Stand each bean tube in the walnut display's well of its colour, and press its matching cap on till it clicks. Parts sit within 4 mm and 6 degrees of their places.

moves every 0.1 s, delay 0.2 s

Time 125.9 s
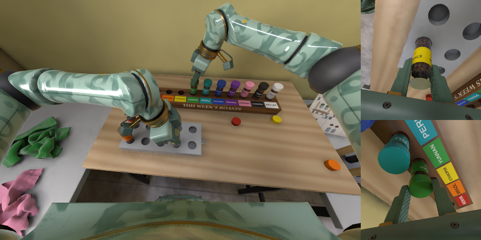C556 R515586362476597511458500409036e583537309 L498590298534594503492500600029e408545305 E500556

L500490499
L501496499
hold
hold
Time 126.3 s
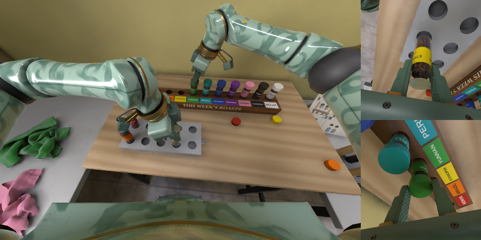C556 R515586362476597511458500409036e583537309 L498586298534594503492500600029e408542306 E500556

R500500500500500500513
hold
hold
hold
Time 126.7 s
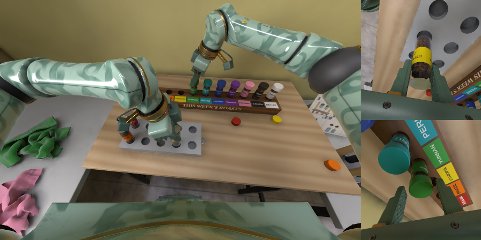C556 R515586362476597511458500409049e583537309 L499586298534594503492500600029e408542305 E500556

R500498499
R498490500
R496483501
R496486501
hold
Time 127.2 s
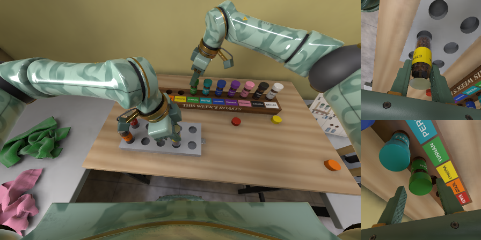C556 R514582363476597511458500409049e582535309 L498586298534594503492500600029e408542305 E500556

hold
R501499499500500500464
R500499499
hold
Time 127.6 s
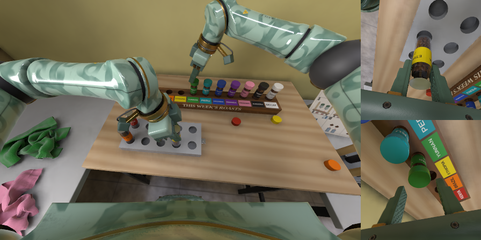C556 R514581363476597511458500409048e582535309 L499586298534594503492500600029e408542305 E500556

hold
hold
R500503499
R500506499
R500509500
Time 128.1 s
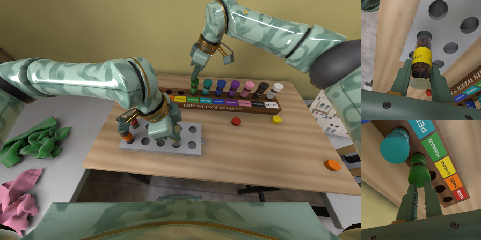C556 R514581363476597511458500409013e582535309 L499586298534594503492500600029e408542305 E500556

R500510500
R500512499
R501516499
R501515500
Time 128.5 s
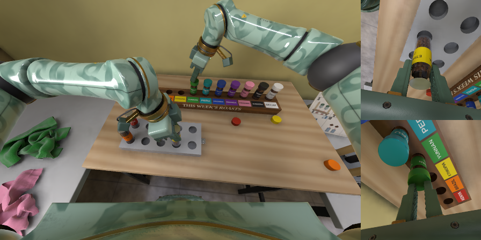C556 R514583363476596511458500409013e582536310 L499586298534594503492500600029e408542306 E500556

hold
L500500502
hold
R500514500 L500499502
R500506500 L500498507
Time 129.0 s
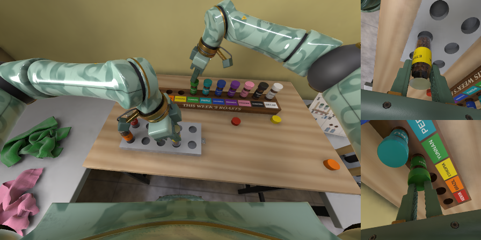C556 R514583363476596512458501409013e582537310 L498586298534594503492500600029e408542306 E500556

R502496500499500499540 L501497513
R507489498499502500540 L502496520
R516484493499505500521 L502494526e502502500
R530487488499508500500 L502495531
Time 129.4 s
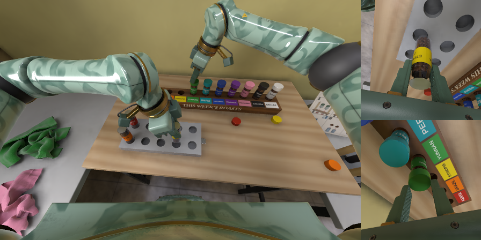C556 R515581362477597511457500410053e583535309 L499585303534594502492500600029e408541305 E500556

R541493485499511499500 L503497534
R549498482499513499500 L503497536
R552499481499514499500 L503497537
R553500480498515499500 L503497536
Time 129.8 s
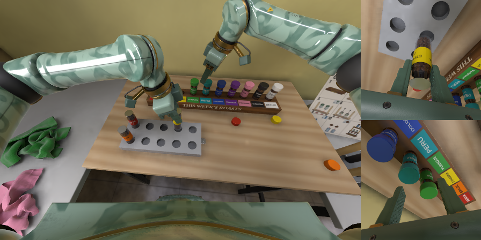C556 R531578357479597513444499417053e598534303 L500584317534594502492501600029e410543306 E500556

R553501480498515499500 L503497536
R553501480498514499500 L502497536
R553500480498514499500 L502497536
R552503480499514498500 L502497536
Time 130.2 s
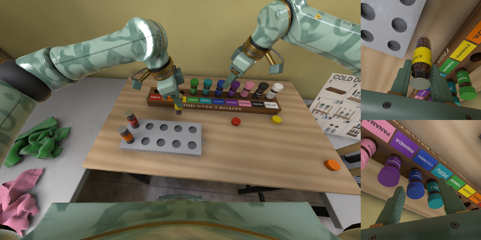C556 R553578349483597516427499431053e615535290 L501583333534594502492501600029e414543308 E500556

R551507481499514498500 L503498536
R549515482498514499500 L503499536
R548522482498513499500 L503499536
R546526482499513499500 L503500534
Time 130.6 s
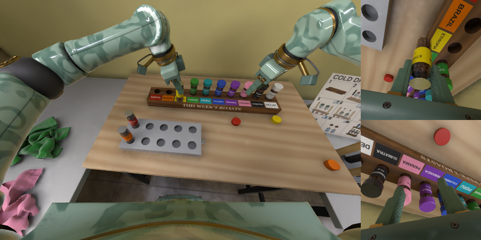C556 R575582341488598517415499448053e627536275 L502583348534594502492501600029e422542310 E500556

R546526483499512499500 L502501530
R545526483499512499500 L501502523
R543525483499512499500 L501501516
R535520486499510499500
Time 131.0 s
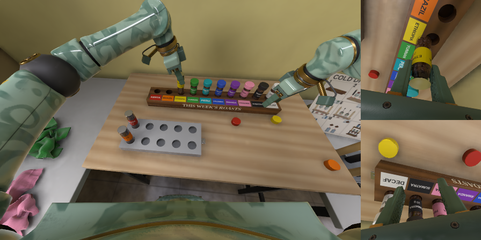C556 R594593334492598517407499464053e634539260 L503583361534594502492501600029e431542312 E500556

R525513490499507499500 L500500502
R513506495
R504502498
L500499499
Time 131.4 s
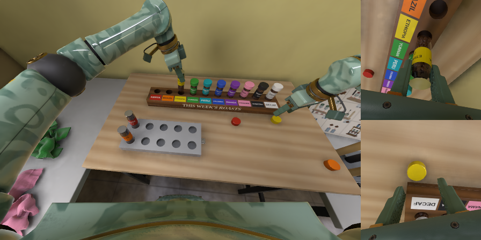C556 R606599329495598517403500474053e636539253 L503584363534594503492500600029e433542312 E500556

hold
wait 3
R499499500
hold
R500499500
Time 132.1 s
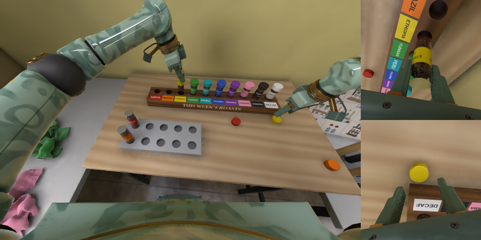C556 R606600329495598517403500474053e636539253 L503584363534594503492500600029e433542312 E500556

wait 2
R500508499 L500507500
R501518498 L500513501
R501522498 L501516501
R500520499 L501515500
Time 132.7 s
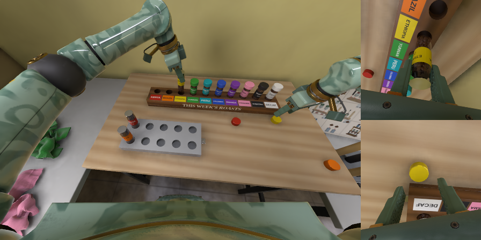C556 R606602329495598517403500474053e636540253 L503586363534594502492500600029e433544312 E500556

R500515499 L500514499
R500510499500500500471 L499512499
R500505499 L499510500
L500508500500500500520
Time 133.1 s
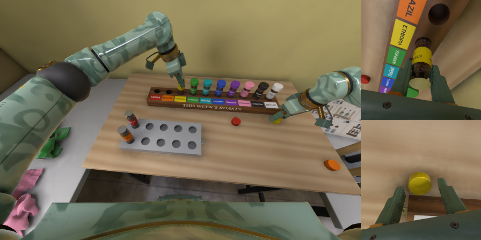C556 R606610329495598517403500474053e636542254 L503592363534594503492500600029e433547311 E500556

hold
L500501499
hold
hold
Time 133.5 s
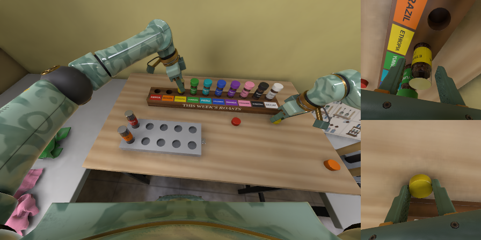C556 R606610329495598517403500474035e636542254 L503595363534594502492500600049e433549311 E500556

hold
R500489500 L500493500
R499476500 L500485500
R494466504501499500500 L499476498
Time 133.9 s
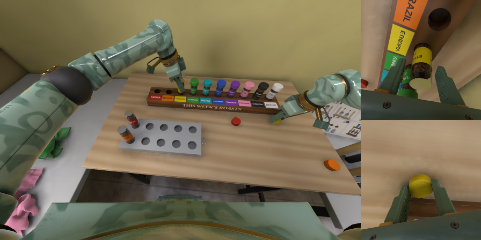C556 R606609329495599517403500474035e636541254 L503594363534594502492500600049e433548311 E500556

R487461510501497500500e498491510 L498471496
R477460516501495501500e495491519 L493474491
R469459522501494501500 L488481485500501500500
R465460523502493501500 L483489477500502499500
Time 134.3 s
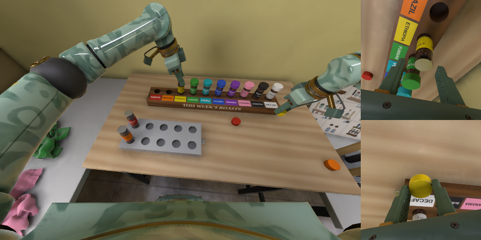C556 R601593333494598518404500471035e635538257 L502584362534594503492500600049e430543312 E500556

R464462522502492501500 L479495472500503500500
R463473522502492502500 L476499468499503500500
R459484522502492502500 L474500466499503500500
R454493523503491502500 L473501466499503500500
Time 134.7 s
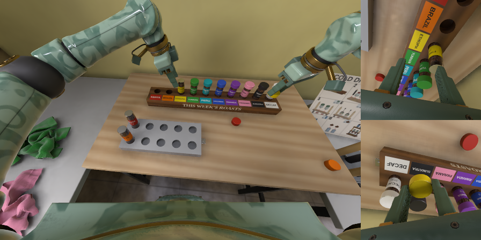C556 R586578343490598519408499460035e629535271 L494580351534594502495499600049e417542309 E500556

R449497524503490502500 L474501466499503500500
R446499522503489502500e473499534 L474501465499503500500
R445499520504489502500 L474501465499503500500
R445498517504490502500 L474501465499503500500
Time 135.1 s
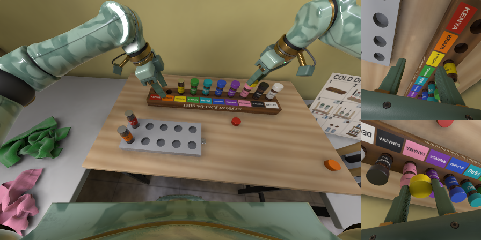C556 R565577353485597520415498447035e619535286 L483580337535594501499499600049e401543302 E500556

R444499515503490502500 L475500466500503500500
R443499513503490502500 L475500466500503500500
R443499510503489502500 L474500466499503500500
R443499508503489502500 L474501465499503500500
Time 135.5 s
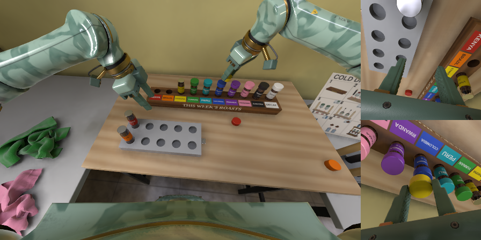C556 R541576359479595522424498435035e605535299 L472580323535594500502499600049e388543293 E500556

R442499506503490503500 L474501465499503501500
R442500503503490503500 L475501467499503501500
R445501502504490502500 L478501470499503500500
R457504500503492501500 L483502477
